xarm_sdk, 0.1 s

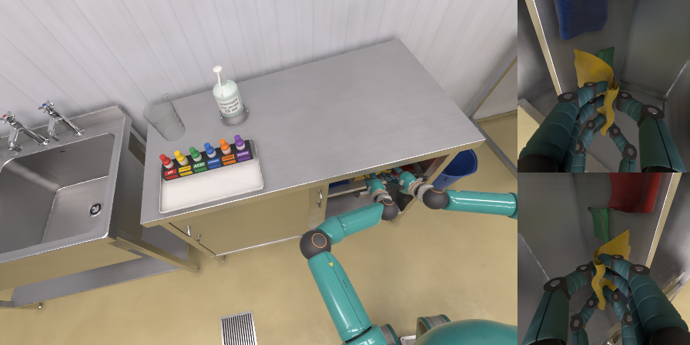R 727 -91 681, 84 20 -51, -52 0 -85, 0, tips 0 -14 146, 12 0 146, -12 2 147. L 727 -19 681, 84 -19 -51, 52 1 85, 0, tips 0 15 146, 12 -1 147, -12 -1 147. Base. Camera 260 365 1665, 53 6 -85, -17 -97 -18
right.set_servo_cartesian([727.1, -91.2, 680.7, -120.8, 6.2, -80.1])
right.set_gripper_position(0)
right.move_thumb(0.0, -14.2, 145.5)
right.move_index(11.5, 0.3, 146.5)
right.move_middle(-11.5, 1.7, 146.9)
left.set_servo_cartesian([727.2, -18.7, 680.8, 120.9, 5.9, 81.0])
left.set_gripper_position(0)
left.move_thumb(0.0, 15.5, 146.0)
left.move_index(11.5, -1.1, 147.0)
left.move_middle(-11.5, -0.6, 146.6)
base.move(0.0, 0.0, 0.0)

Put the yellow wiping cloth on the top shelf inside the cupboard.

right.set_servo_cartesian([751.3, -90.2, 674.8, -120.3, 6.3, -80.0])
right.set_gripper_position(1)
right.move_thumb(0.0, 12.3, 130.9)
right.move_index(11.5, -20.0, 134.7)
right.move_middle(-11.5, -20.2, 134.3)
left.set_servo_cartesian([751.7, -16.9, 674.8, 120.5, 6.1, 80.9])
left.move_thumb(0.0, -12.7, 130.5)
left.move_index(11.5, 20.0, 134.5)
left.move_middle(-11.5, 20.0, 134.5)
base.move(0.1, -0.1, 0.0)
